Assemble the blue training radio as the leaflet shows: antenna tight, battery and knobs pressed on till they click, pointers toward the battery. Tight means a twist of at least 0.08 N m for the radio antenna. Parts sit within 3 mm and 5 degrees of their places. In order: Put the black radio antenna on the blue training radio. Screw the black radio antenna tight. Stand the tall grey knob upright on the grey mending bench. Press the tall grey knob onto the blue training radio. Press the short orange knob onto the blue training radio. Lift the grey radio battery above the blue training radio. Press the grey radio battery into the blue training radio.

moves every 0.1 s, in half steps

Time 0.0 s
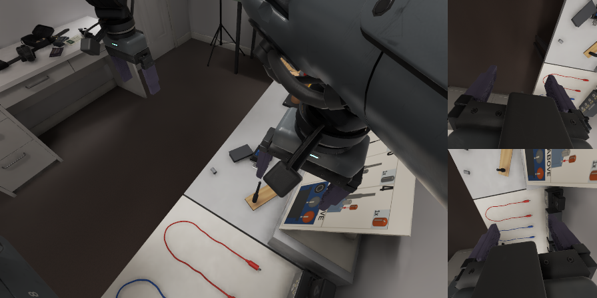C552 R525575290500600500585500447094e520503214 L442583370500600500585500447094e371507345

hold
B500501498
B501505494
B502510488
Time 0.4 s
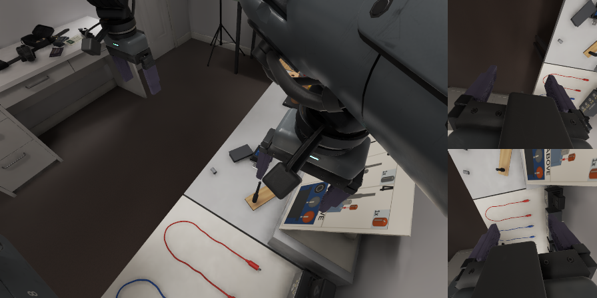C552 R525575289500600500584500446094e519503214 L443583370500600500584500446094e371507346

B503515482
B504519476
B505524470
B506529464
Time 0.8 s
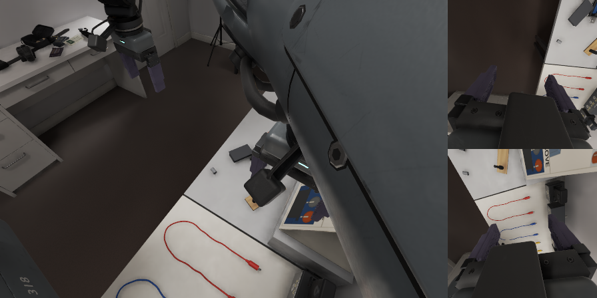C552 R522575286500600500579500439094e511503212 L446583373500600500579500439094e372507354

B507533459
B509537454
B510541449
B511545444
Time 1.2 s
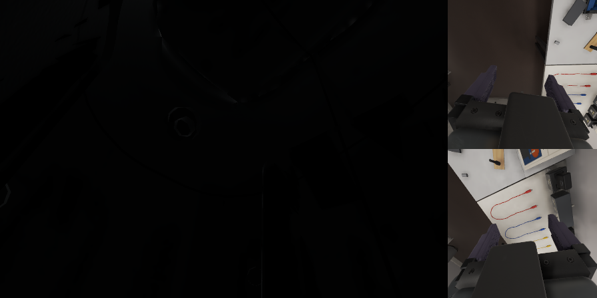C552 R516575282500600500571500430094e494503209 L452583378500600500571500430094e377507369

B511548440
B512551435
B514554432
B515557428
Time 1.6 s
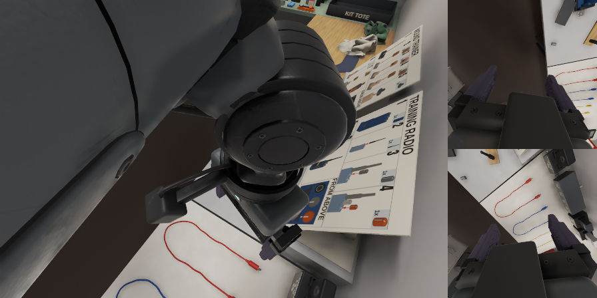C552 R504575276500600500554500416094e470503210 L463583384500600500554500416094e387507389

B515559425
B516561423
B517563421
B517564419
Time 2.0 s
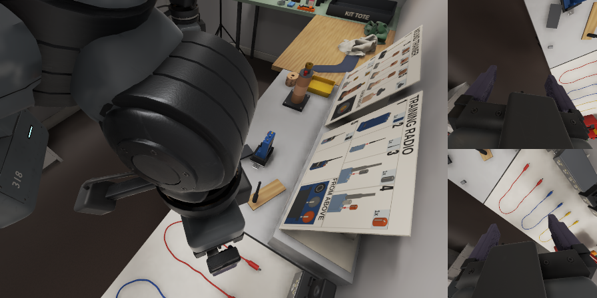C552 R491575273500600500532500405094e443503217 L477583388500600500532500405094e403507411

B517565417
B517566416
B518567416
B518567416
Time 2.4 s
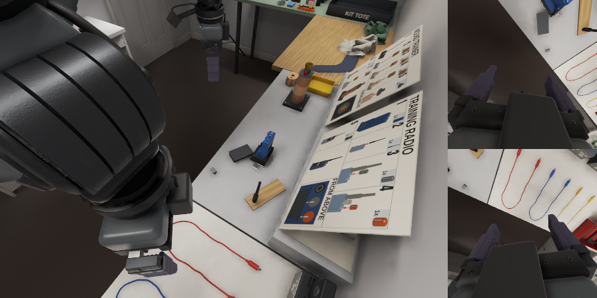C552 R476576274500600500507500400094e415503231 L492583388500600500507500400094e427507429

B518566416
B517565417
B517564418
B517564420
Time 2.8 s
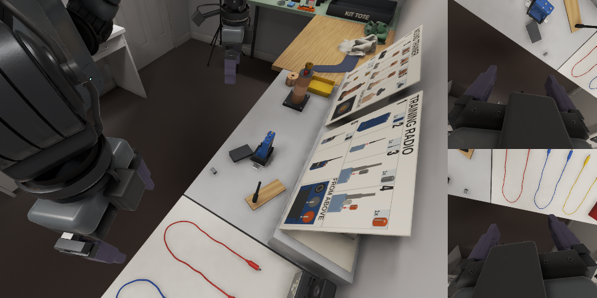C552 R462576278500600500481500402094e392503252 L507583384500600500481500402094e454507441

B516562422
B515560424
B515557427
B514555431
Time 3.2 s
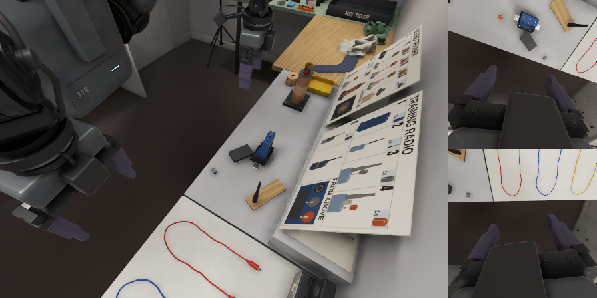C552 R451576284500600500459500409094e377503276 L519583378500600500459500409094e481507445

B513552435
B512549438
B511546442
B510542447
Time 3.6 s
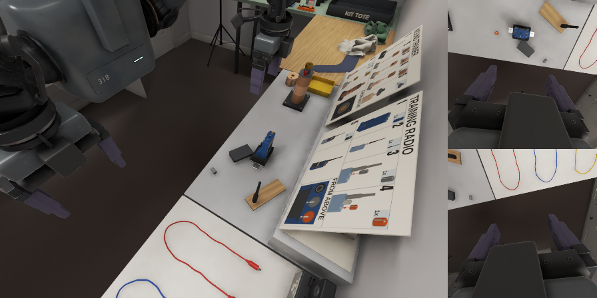C552 R443575292500600500443500418094e369503298 L527583371500600500443500418094e503507444

B509538452
B507534457
B506530462
B505526468
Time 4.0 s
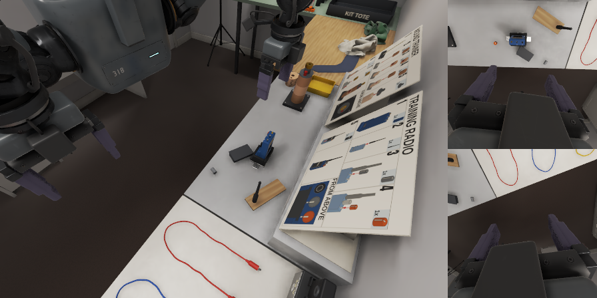C552 R439575297500600500433500426094e365503314 L532583366500600500433500426094e518507440

B505521474
B504516480
B502512485
B501507491
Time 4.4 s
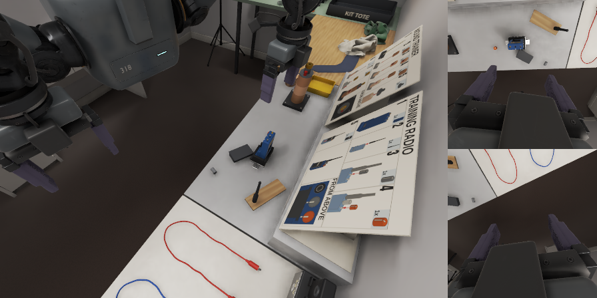C552 R437575300500600500429500430094e365503322 L534583363500600500429500429094e525507438

hold
hold
hold
hold
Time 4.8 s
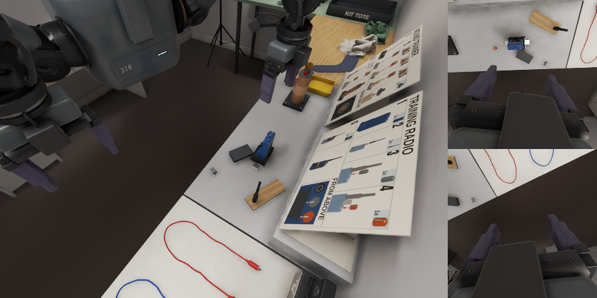C552 R437575300500600500429500430094e365503322 L534583363500600500429500430094e526507438

hold
hold
L495520483500500500460
L491542463500498500460
L486564440500496500460
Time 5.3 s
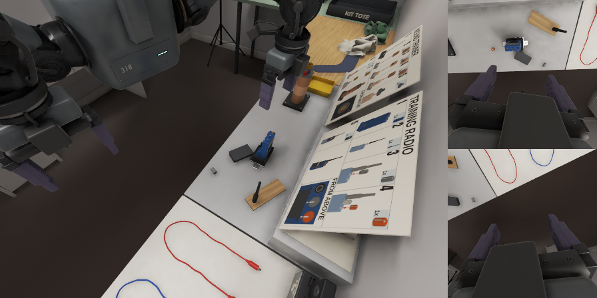C552 R437575300500600500429500430094e365503322 L533588359500600500429500429094e526509434

L483582424
L481592418500496500500e489552416
L478590417498496501462e485558417
L480590416497496499500e484576415
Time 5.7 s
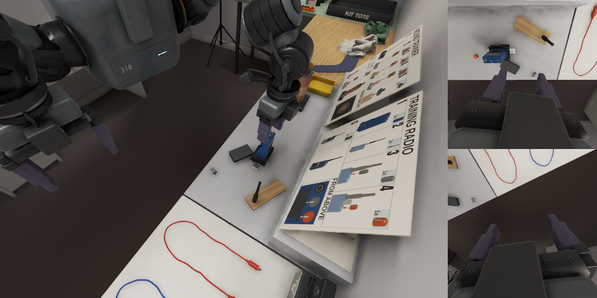C552 R437575300500600500429500430094e365503322 L529607342499600501432500427050e524521415

L481590418497496499500
L481582424
L484568436497498499500e467570435
L490548455
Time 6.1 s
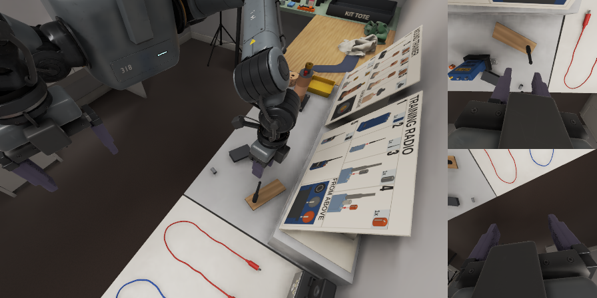C552 R437575300500600500429500430094e365503322 L525624325500600500433500425041e518538399

L496530474500498500500
L498514488
hold
hold
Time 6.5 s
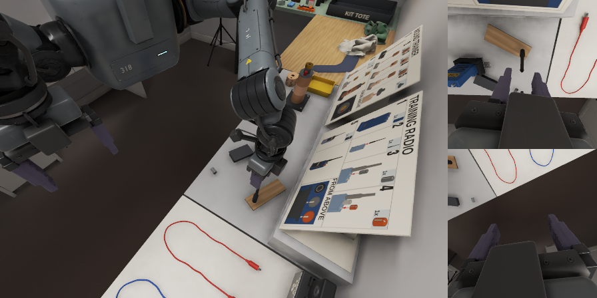C552 R437575300500600500429500430094e365503322 L524629322500600500434500425041e515542395

hold
L504518499499498498500
L506540498
L502558499e508542493
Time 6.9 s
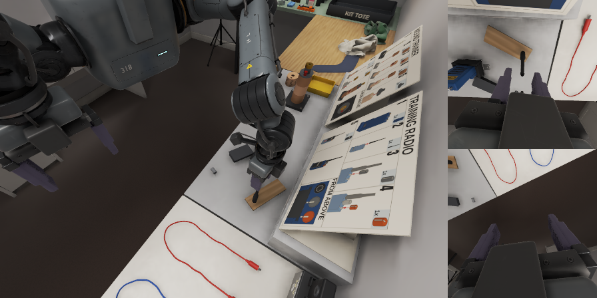C552 R437575300500600500429500430094e365503322 L525633322500600500435501424041e515545394

L499564498e511550495
L502566499
L502562499
L500548500
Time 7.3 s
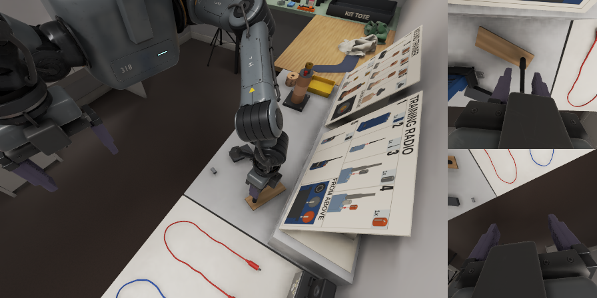C552 R437575300500600500429500430094e365503322 L525647322500600500435501424041e516555392

L498530501498500501500e504528501
L500514500
hold
hold
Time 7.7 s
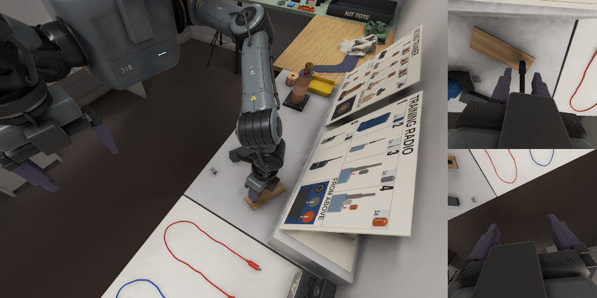C552 R437575300500600500429500430094e365503322 L525651322500600500435500424041e517559393

L500500500500500500460
hold
hold
hold
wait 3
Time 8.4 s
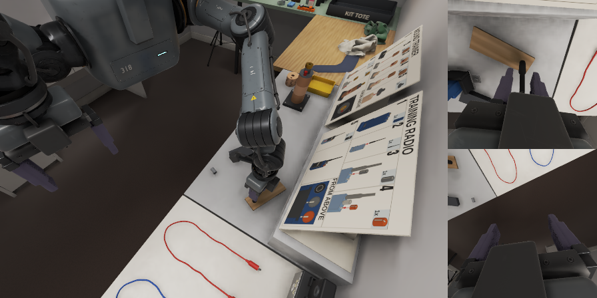C552 R437575300500600500429500430094e365503322 L525651322500600500435500424028e517559393

hold
hold
hold
hold
hold
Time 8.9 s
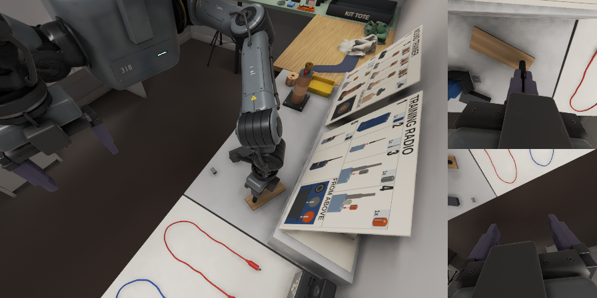C552 R437575300500600500429500430094e365503322 L525651322500600500435500424008e517559393

L500478500
L499452503500498500500
L496432520
L490424543
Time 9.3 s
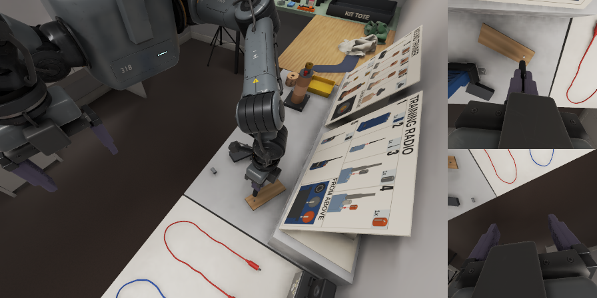C552 R437575300500600500429500430094e365503322 L524640325501600499435500424008e520553395

L489420566502502499500
L489422581503504501500e552428572
L498426589e546422582
L508432594503502501500e542432588
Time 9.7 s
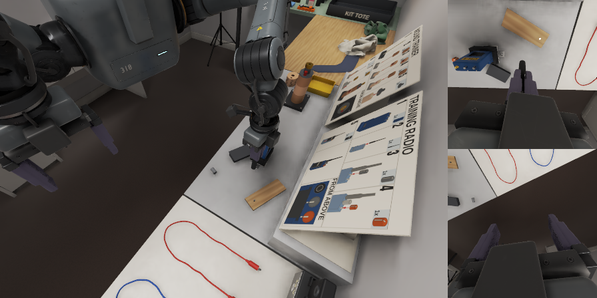C552 R437575300500600500429500430094e365503322 L523623342501600499434500425008e531538411

L521438596503504501500e535436592
L533444594e530444596
L549454592501504502500e532464597
L560466586e524470591
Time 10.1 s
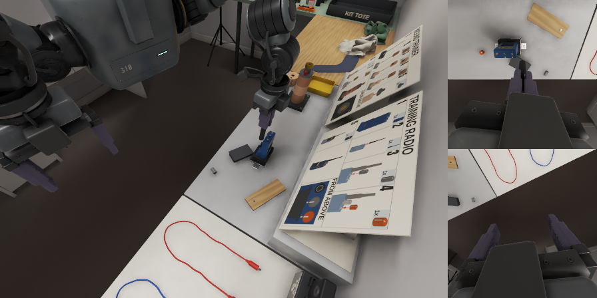C552 R437575300500600500429500430094e365503322 L532612362500600499432500427008e539526432

L562480573502502499500e510470574
L557492556502502499500e508484554
L537506532e509500531
L517514514
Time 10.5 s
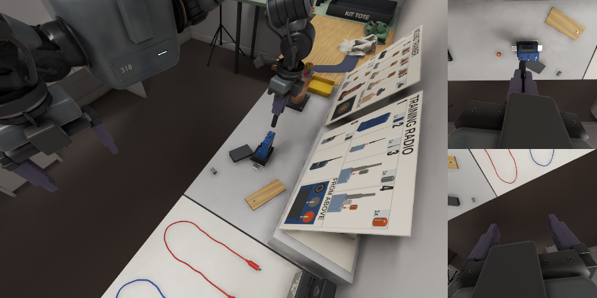C552 R437575300500600500429500430094e365503322 L542611373500600500431500428008e541523445

hold
L500504500
hold
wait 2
L502504499
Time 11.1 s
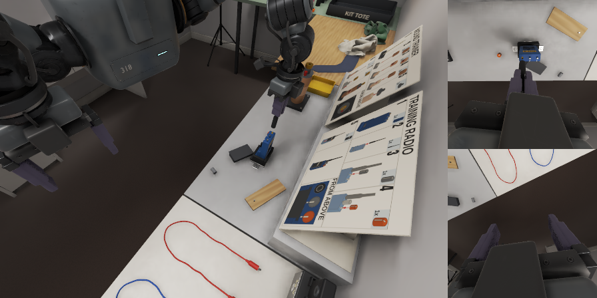C552 R437575300500600500429500430094e365503322 L542612373500600500431500428008e542524445

L502508499
L500510500
L500510500
L502510499
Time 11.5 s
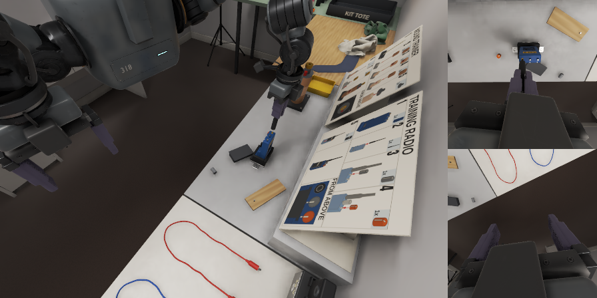C552 R437575300500600500429500430094e365503322 L542614373500600500431500428008e542525444

L502510499
L500510500
L500510500
L500510500
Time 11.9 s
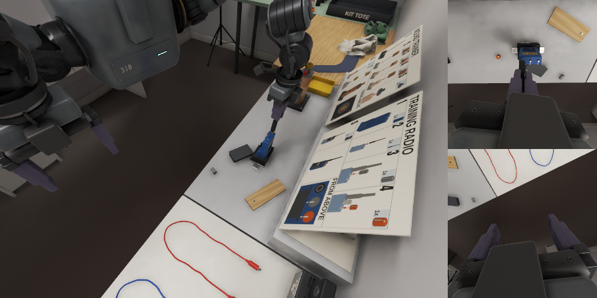C552 R437575300500600500429500430094e365503322 L542617373500600500431500428008e543526444

L500510500
L500510500
L500510500
L500510500
